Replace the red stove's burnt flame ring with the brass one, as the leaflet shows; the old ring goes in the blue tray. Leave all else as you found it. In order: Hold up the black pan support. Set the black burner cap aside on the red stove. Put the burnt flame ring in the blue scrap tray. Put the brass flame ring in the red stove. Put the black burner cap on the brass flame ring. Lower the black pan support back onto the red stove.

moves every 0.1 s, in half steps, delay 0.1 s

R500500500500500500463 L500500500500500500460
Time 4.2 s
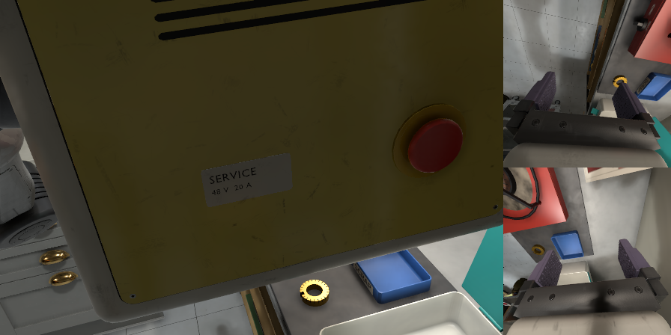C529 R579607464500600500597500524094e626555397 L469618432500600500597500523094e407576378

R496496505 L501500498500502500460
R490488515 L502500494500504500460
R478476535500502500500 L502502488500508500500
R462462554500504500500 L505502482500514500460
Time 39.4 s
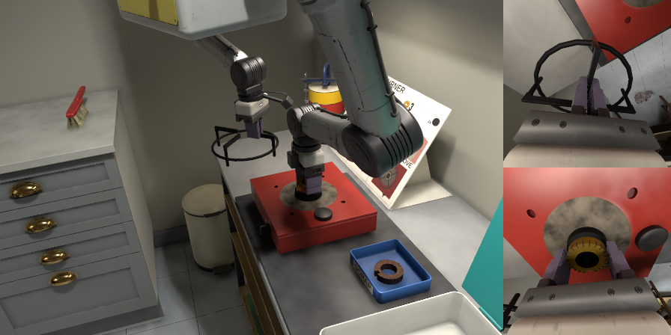C529 R523647484500600500525500403060e547579409 L491626522500600500449500414006e441542575

hold
hold
R500498500
hold
hold
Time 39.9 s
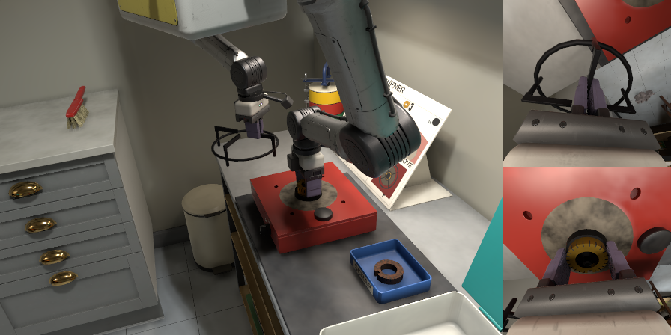C529 R523648484500600500525500403060e546579409 L491626522500600500449500414006e441542575

hold
R502500501500500500513
hold
hold
hold
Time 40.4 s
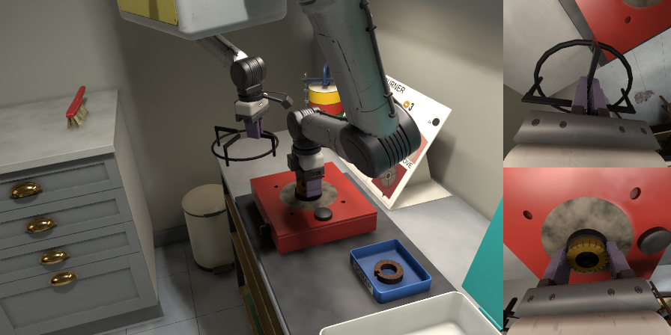C529 R523648484500600500525500403064e546579409 L491626522500600500449500414006e441542575

hold
R499492502
R500482500
R504466489
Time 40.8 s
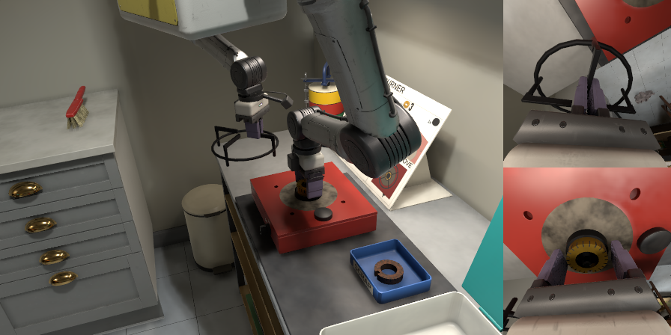C529 R523648484500600500525500403073e546579409 L491626522500600500449500414006e441542575

R507452475
R512464445
R519488417e527490423
R522502408498502499500e528486416
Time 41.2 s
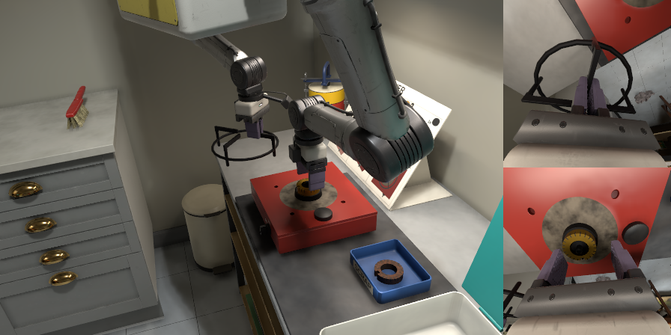C529 R525640479500600501525501403073e549578402 L491626522500600500449500414006e441542575

R522504414e524486421
R515502439
R509502460
R505500482
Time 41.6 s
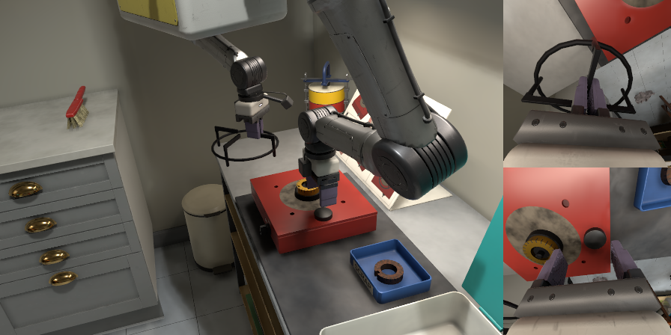C529 R529640461500600500524500403073e554575386 L491626522500600500449500414006e441542575

R502500494
hold
hold
R500512500500500500484
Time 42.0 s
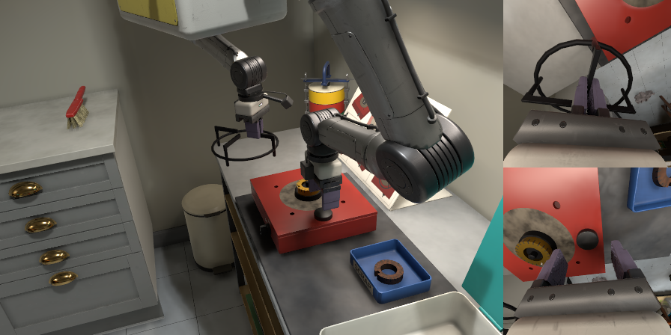C529 R529640459500600500524500403073e555575384 L491626522500600500449500414006e441542575

R500526500
R498540499
R498546499
R500542500
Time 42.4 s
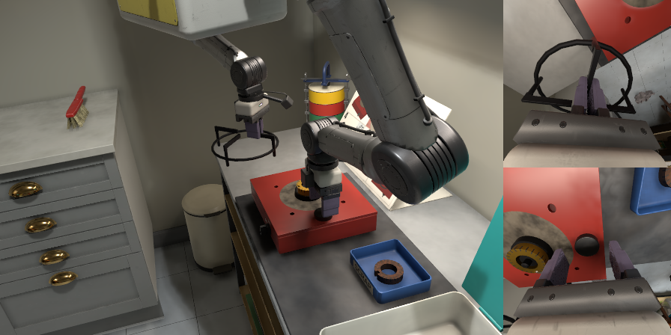C529 R529647459500600500524500403063e553576384 L491626522500600500449500414006e441542575

R500532500
R500516500
hold
hold
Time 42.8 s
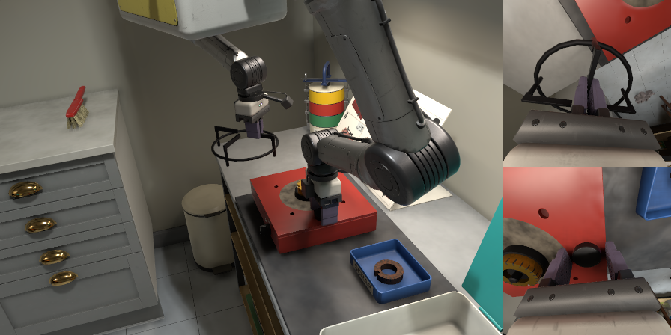C529 R529652459500600500524500403057e551577386 L491626522500600500449500414006e441542575

R500500500500500500460
R500500500500500500460
R500500500500500500460
hold
R500500500500500500460
R500500500500500500490
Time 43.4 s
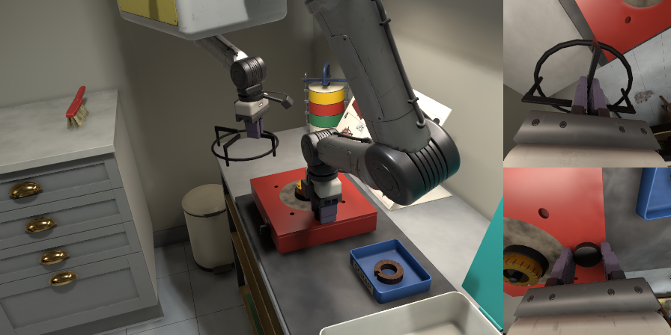C529 R529652459500600500524500403043e551577386 L491626522500600500449500414006e441542575

R500498500500500500490
R500488500500500500490
R501472503e513494499
R498448510e518492503
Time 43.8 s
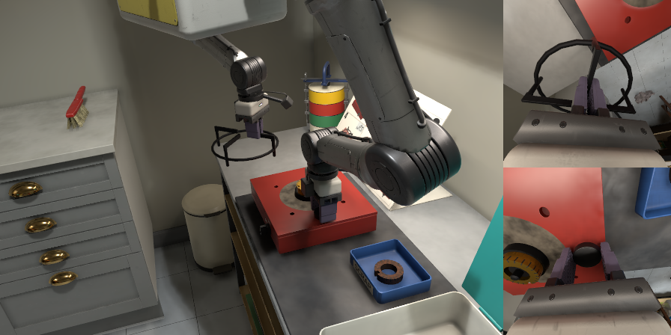C529 R529650459500600500524500403043e551577385 L491626522500600500449500414006e441542575

R495434524
R487448557
R478474586
R476492598
